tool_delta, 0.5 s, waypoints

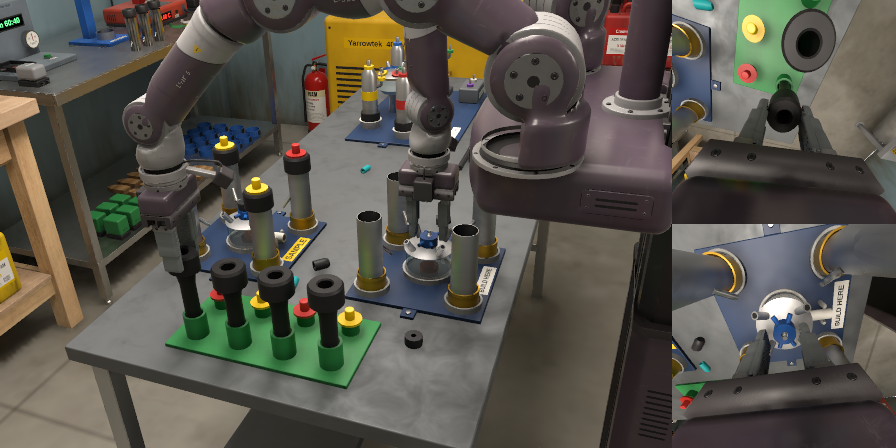R 129 585 1019, 0 100 0, 94 0 -34, 42. L -271 521 869, 0 100 0, -27 0 -96, 44. Base. Camera 681, -3 48 87, 100 6 0

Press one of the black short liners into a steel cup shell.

R561496412500500523518 L511493388500499501499 B500500500
